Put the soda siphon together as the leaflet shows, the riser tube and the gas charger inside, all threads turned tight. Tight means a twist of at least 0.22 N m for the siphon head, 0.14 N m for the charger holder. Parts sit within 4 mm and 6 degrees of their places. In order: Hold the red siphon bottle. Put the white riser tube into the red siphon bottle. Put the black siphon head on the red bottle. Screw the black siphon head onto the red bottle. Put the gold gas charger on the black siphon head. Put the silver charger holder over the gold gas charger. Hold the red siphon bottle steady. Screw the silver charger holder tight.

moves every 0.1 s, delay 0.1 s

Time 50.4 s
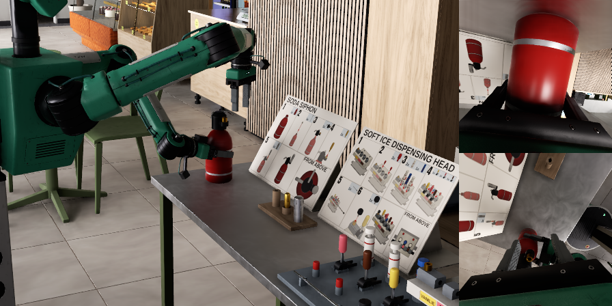C517 R511627808500600500449500414058e492563715 L497672839576526560438500578089e407601862

R527516457500504500500e506509467
R527517457500504500497
R526519458500504500500
R525522459499504500500
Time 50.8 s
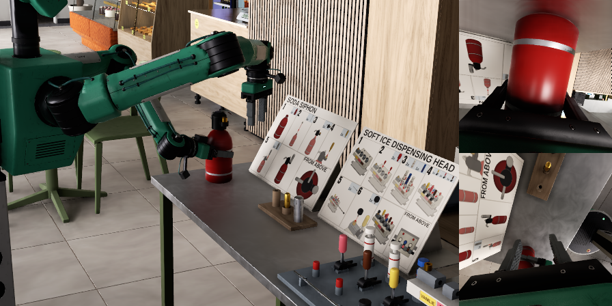C517 R523633790500600500444500417052e495567699 L497672839576526560438500579089e407601862

R524524460499504499500
R523525462500504499500
R523529463500504500500
R522532465500504500500e502516483
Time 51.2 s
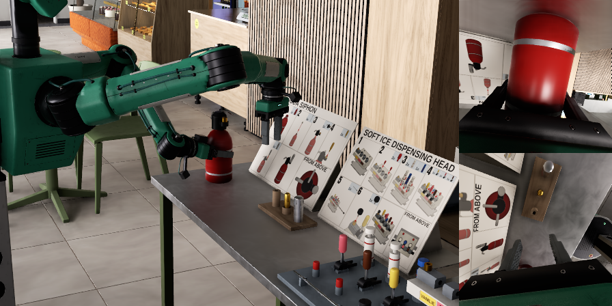C517 R535645770500600500439500421052e496573686 L497672839576526560438500579089e407601862

R519537468500504500500
R516539473500504499500
R511539480
R506533487e504524497
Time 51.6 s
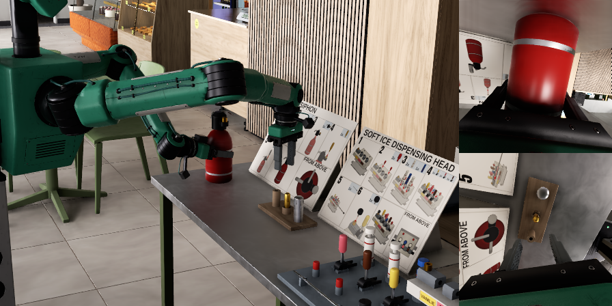C517 R544660757500600500434500425052e497581679 L497672839576526560438500579089e407601862

R502519494499501500500e503519500
R500506498
hold
hold
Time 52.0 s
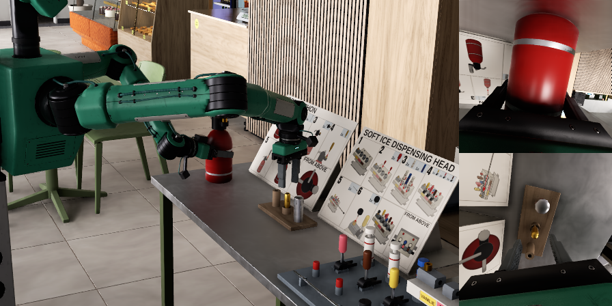C517 R546670753500600500433500426052e498587678 L497672839576526560438500578089e407601862

hold
hold
R498508501501500500484
R498517502
R498522501
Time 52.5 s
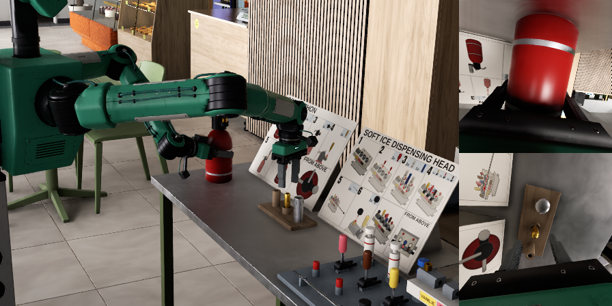C517 R546671753500600500433500426042e498588678 L497672839576526560438500578089e407601862

R499521501
R498518500
R498513500
R498506500
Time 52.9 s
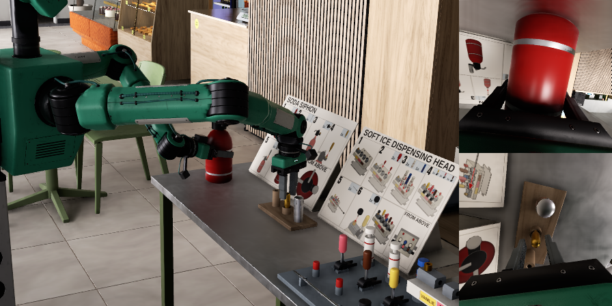C517 R546680754500600500433500426036e499592680 L497672839576526560438500578089e407601862

R499501500
hold
R499499500500500499464
hold
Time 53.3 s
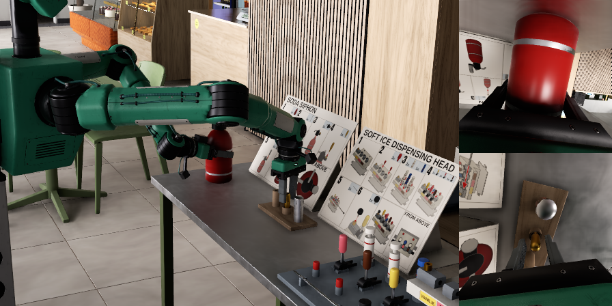C517 R546682754500600500433500426036e499593680 L497672839576526560438500578089e407601862

hold
hold
R498498500
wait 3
R499483500
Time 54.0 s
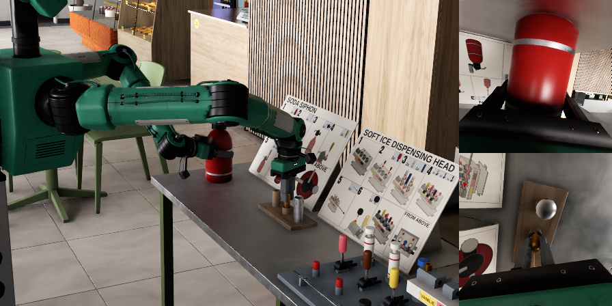C517 R546682754500600500433501426016e499593680 L497672839576526560438500578089e407601862

R499466500
R497452502500497500500
R495448505500492500500
R492447511499484500500e498479506
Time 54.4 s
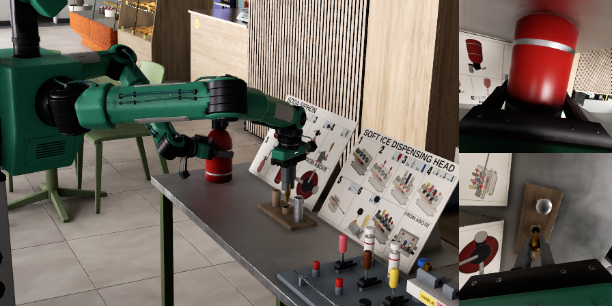C517 R546674754501600501433501425016e498588678 L497672839576526560438500578089e407601862

R488449517499476500500e498479510
R483452524500470500500e499482514
R479457528500467501500
R477462532500466500500
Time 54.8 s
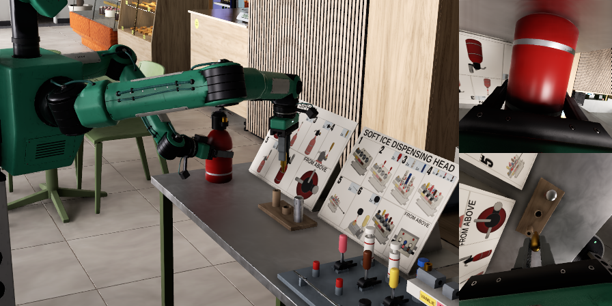C517 R541650760501600500461501408016e496580679 L497672839576526560438500578089e407601862

R475466536500465500500
R472470538500466500500
R471474539500466500500
R470477540500466500500e499489534
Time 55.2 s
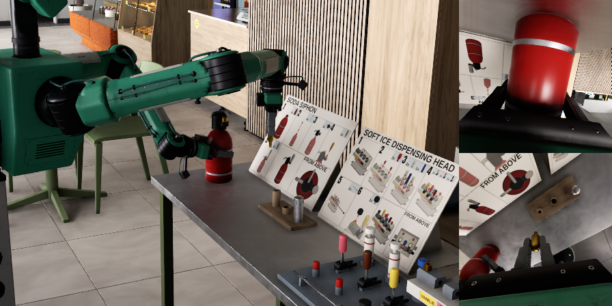C517 R531636775500600500511500401016e497574688 L497672839576526560438500578089e407601862

R470480542500466500500
R469483543500466500500
R469486543500466500500
R469488544500466500500
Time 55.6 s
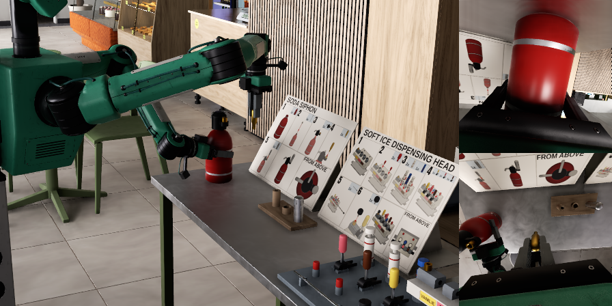C517 R519627793500600500558500418016e496570702 L497672839576526560438500578089e407601862

R468490544500466500500
R467493545501467500500
R468496543501469500500e491501543
R472499538500477500500
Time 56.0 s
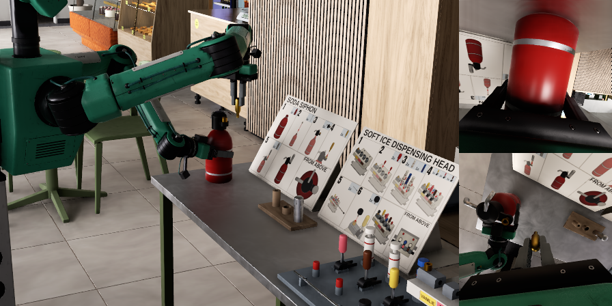C517 R509624809500600500587500450016e494570719 L497672839576526560438500578089e407601862

R477501531500485500500
R486501518
R494500506501498500500
hold
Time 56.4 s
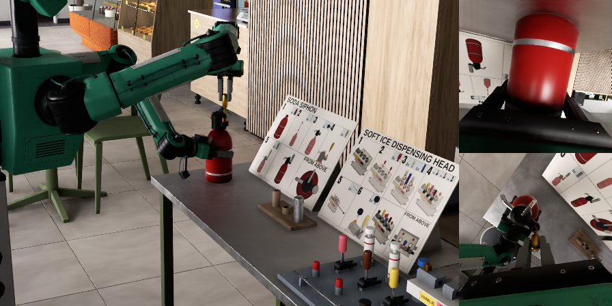C517 R498624825500600499598500479016e490570731 L497672839576526560438500578089e407601862

hold
hold
hold
R499499499
hold
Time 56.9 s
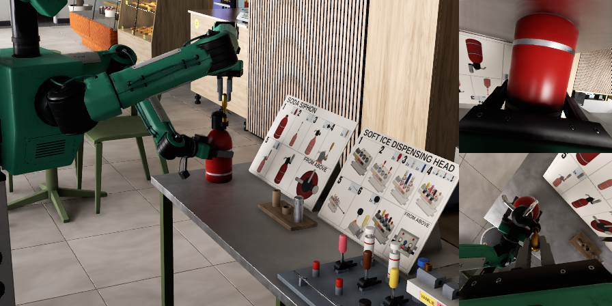C517 R498624825500600500598500479016e491570731 L497672839576526560438500578089e407601862

hold
hold
R498505499
R498511499
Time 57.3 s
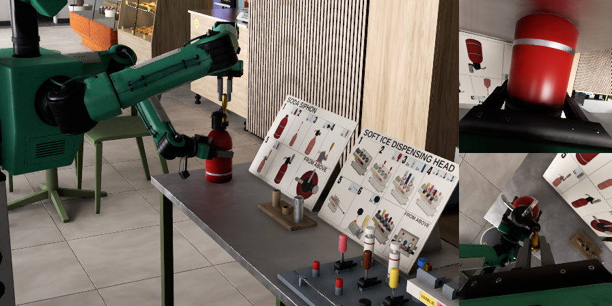C517 R498624824500600500598500479016e491570731 L497672839576526560438500578089e407601862

R498513499
R498511500
R498510500
R498509499
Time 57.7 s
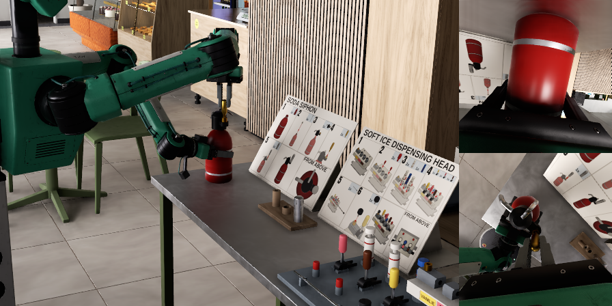C517 R498630824500600501598500479016e492572731 L497672839576525560438500578089e407601862

R499505499
hold
hold
R498501500499500500518
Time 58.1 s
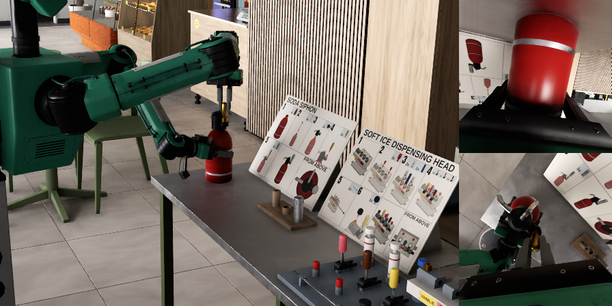C517 R498631824500600501598500479016e492574731 L497672839576525560438500578089e407601861

hold
hold
hold
R498490499
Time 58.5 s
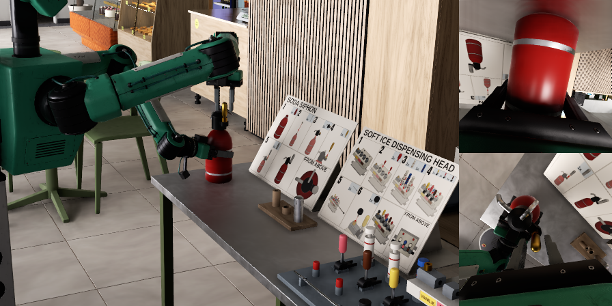C517 R498632824500600500598500479034e492574731 L497672839576526560438500578089e407601862

R499474500
R503464494
R509465484500499500500
R517476472500497500503
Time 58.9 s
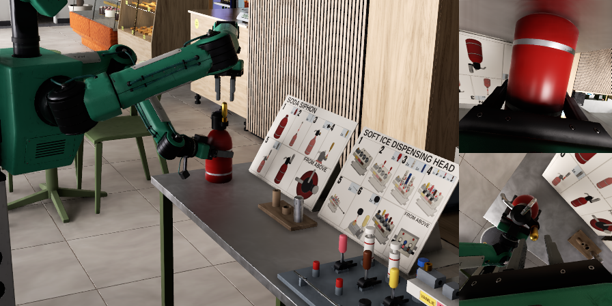C517 R498623824500600500598500479034e491570730 L497672839576526560438500578089e407601862

R524492462500494500500e508498468
R528505456500491500500
R528510455500489500500
R528512455499489500505
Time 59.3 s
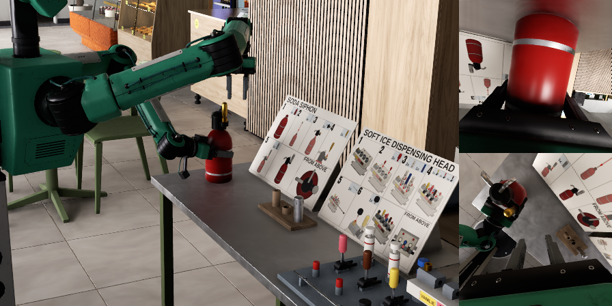C517 R508619809500600501599500487037e494569716 L497672839576526560438500579089e407601862

R527514456499489500500
R527516457499488500500
R527516457500488499500
R526517458500488500505e502512466
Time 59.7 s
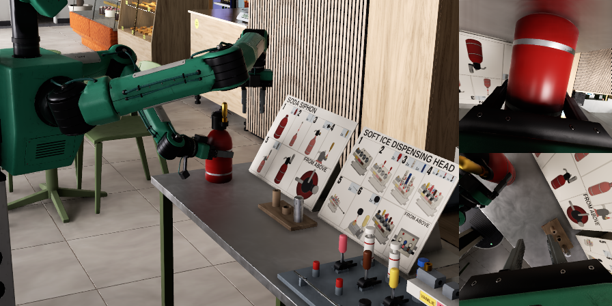C517 R521626788500600500600500507042e497574699 L497672839576526560438500579089e407601862

R526519458500488500500
R526521459500488500503
R526523459499489500500
R525524460499489500500
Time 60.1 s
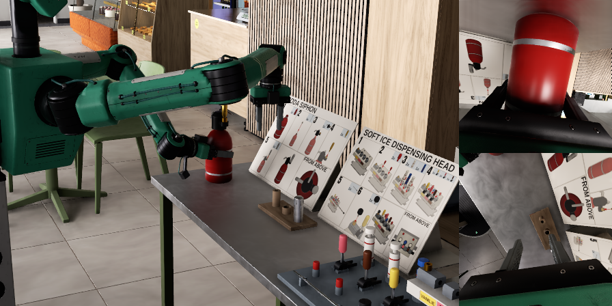C517 R533635770500600501597500524050e498580685 L497672839576526560438500579089e407601862

R524525461500488499500
R523528462500488499500
R523530463500488500500e498515483
R521534466500489500500e498514486
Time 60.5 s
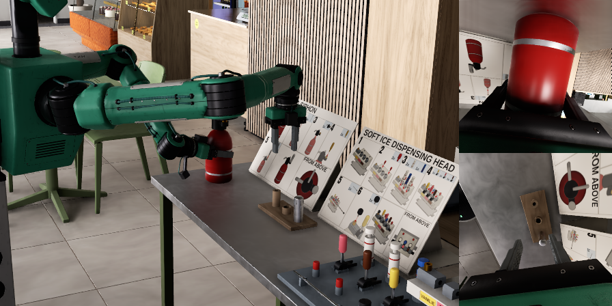C517 R544647753500600500592500540050e497587673 L497672839576526560438500579089e407601862

R519537469500489499500e499514490
R515538474500491499500
R511535481500494500500
R506526489500497500500
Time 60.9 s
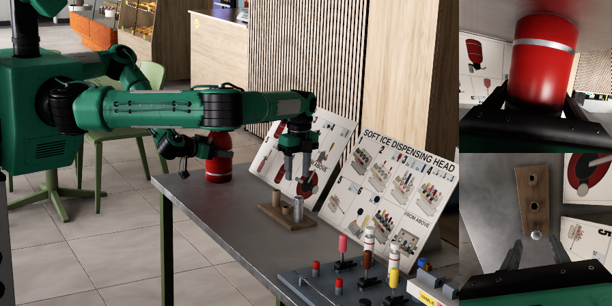C517 R551661742500600500585500552050e495593667 L497672839576526560438500579089e407601862

R501512496
hold
hold
R499498500
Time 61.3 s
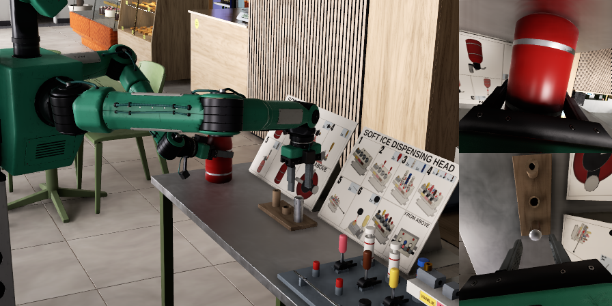C517 R553668739500600500584500554050e495596667 L497672839576526560438500579089e407601862

R499498500
hold
R499497501
hold
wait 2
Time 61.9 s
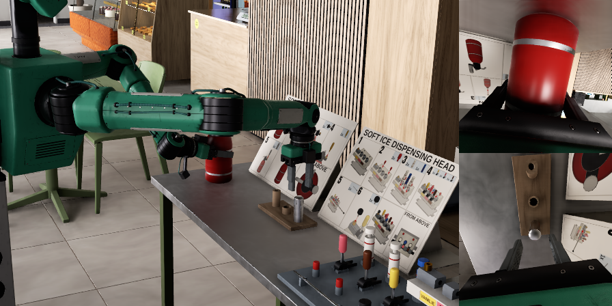C517 R553668739500600500584500554050e495596667 L497672839576526560438500578089e407601862

R498509500500500500495
R497519499
R497525499
R498524500
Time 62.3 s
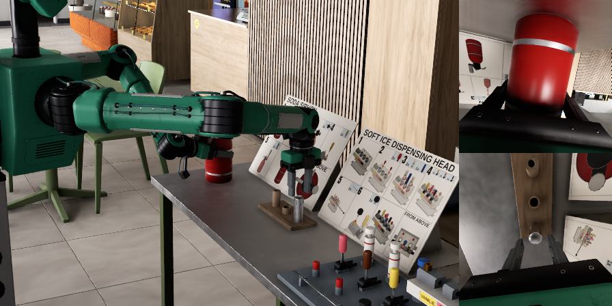C517 R553673739500600500584500554045e496597667 L497672839576526560438500578089e407601862

R498520500
R499514500
R499507500
hold
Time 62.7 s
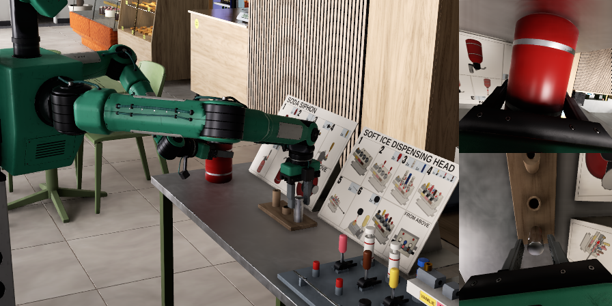C517 R553681739500600500584500554045e496601668 L497672839576526560438500578089e407601862

hold
R498498500500500500460
R498498500500500500460
R499498500500500500463
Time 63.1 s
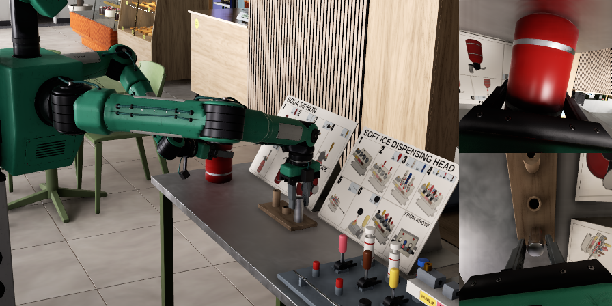C517 R553682739500600500584500554028e496601668 L497672839576526560438500578089e407601862

hold
hold
hold
R498482500
R498465501499499499500
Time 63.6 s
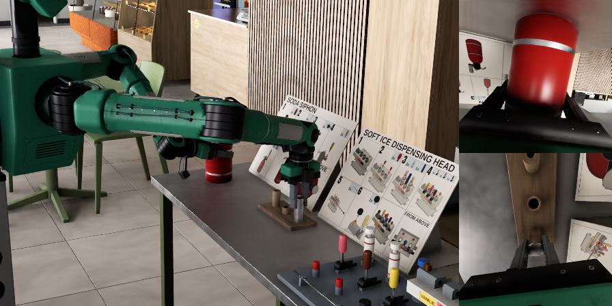C517 R553682739500600500584500554026e496601668 L497672839576526560438500578089e407601862

R498452503500497499500e499482499
R496448505500494500500e499479501
R493445509500487500500
R490446515499479500500
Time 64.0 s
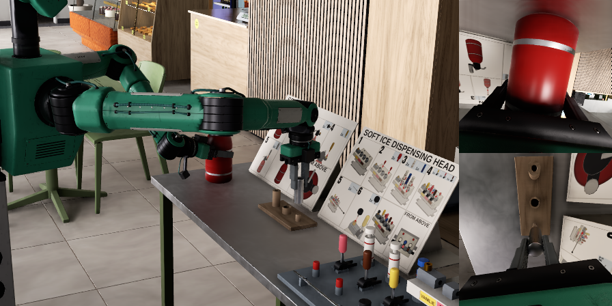C517 R552664740501600500581499558026e495594666 L497672839576526560438500578089e407601862

R486450521499473500500
R483452526500470501500
R481456529500469501500
R479459532500468500500
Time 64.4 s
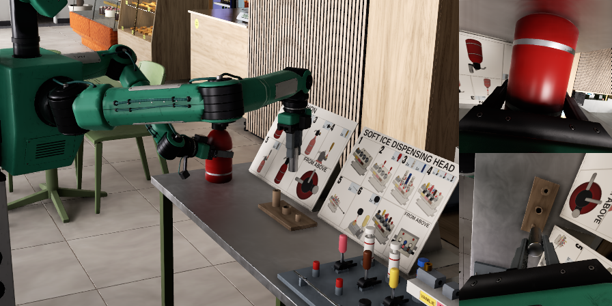C517 R547643748500600500555500583026e495587670 L497672839576526560438500578089e407601862

R476463535500468500500
R475466537500468500500e503484528
R474469539500468500500e503484532
R473472541500469500500e502486534
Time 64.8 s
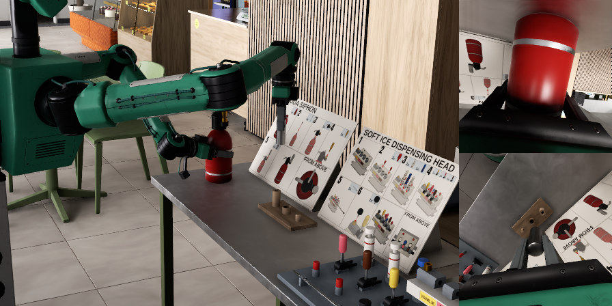C517 R538628762500600500511500599026e497581679 L497672839576526560438500578089e407601862

R472475542500469500500
R471477543500468500500
R471480544500468500500
R471482544500469500500
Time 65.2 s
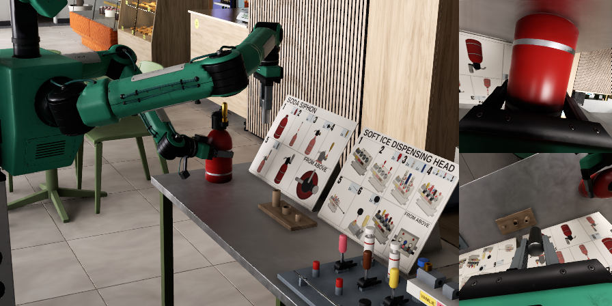C517 R527617780500600500465500594026e497576692 L497672839576526560438500578089e407601862

R470484545500469500500
R469486545500468500500e494491543
R469488545500468500500
R470490546500469500500
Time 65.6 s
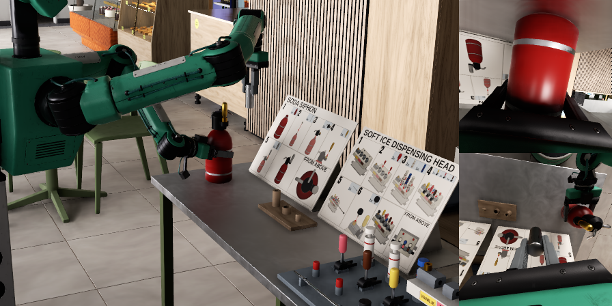C517 R517611796500600500431500572026e496572709 L497672839576526560438500578089e407601862

R469493546500471500500
R470496545500474500500
R473498540501481499500
R477500533501488499500
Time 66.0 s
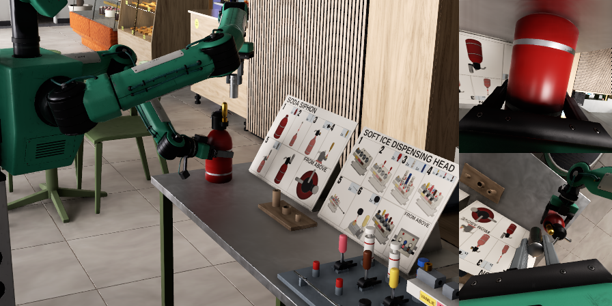C517 R505608816500600499407500536026e492571728 L497672839576526560438500578089e407601862

R486500518501494500500
R495499506
R499499499500500500500
R499499499
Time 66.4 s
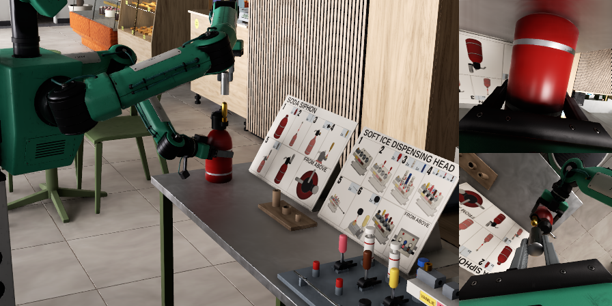C517 R498608827500600500402500520026e489571736 L497672839576526560438500578089e407601862

R498500499
R498505495
R498511491
R498519492
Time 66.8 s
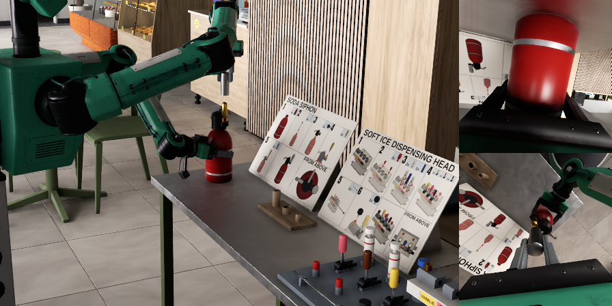C517 R498609827500600500402500520026e489572735 L497672839576526560438500579089e407601862

R498524496e505511497
R498527499e504512499
R498526500e503512500
R498524500
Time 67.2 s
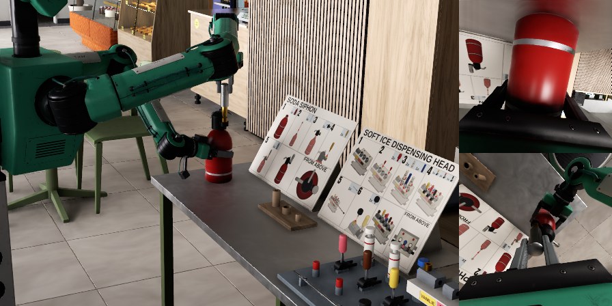C517 R498618825500600500402500521026e492575732 L497672839576526560438500578089e407601862

R499520499
R499516499
R498512499
R498506500
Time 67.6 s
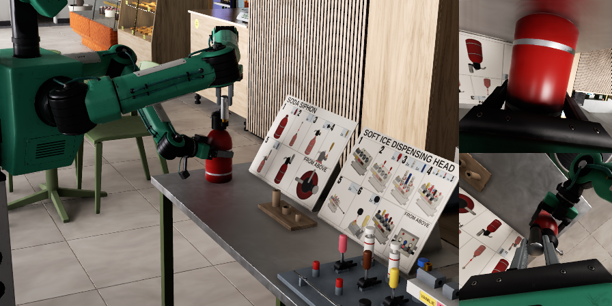C517 R498628825500600500402500521026e493580732 L497672839576526560438500578089e407601862

hold
hold
R499503501500523500500
R499503500500546500500
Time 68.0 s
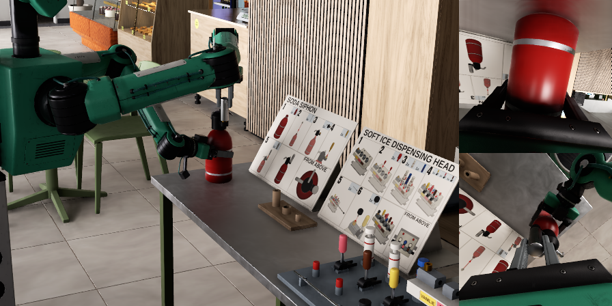C517 R498629824500600500402500521026e493580732 L497672839576526560438500578089e407602862

R498502500500557500500
R498502500500558500500e498494502
R498501499500558500500
R498500499500558500500
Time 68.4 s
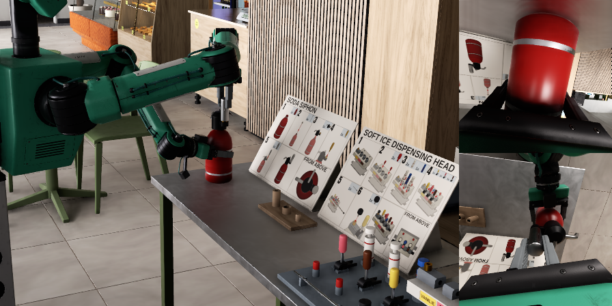C517 R498629824500600500441500581026e493578731 L497672839576526560438500578089e407601862

R498500499500558500500
R498500499500558500500
R498500498500558500500e497492502
R498500498500558500500
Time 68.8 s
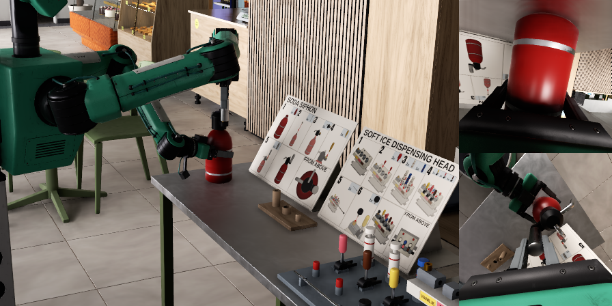C517 R498629824500600500521500598026e492576731 L497672839576525560438500578089e407601862

R498500499499558500500
R498500499499558500500
R498500499499558500500
R498500498499558500500e496492503
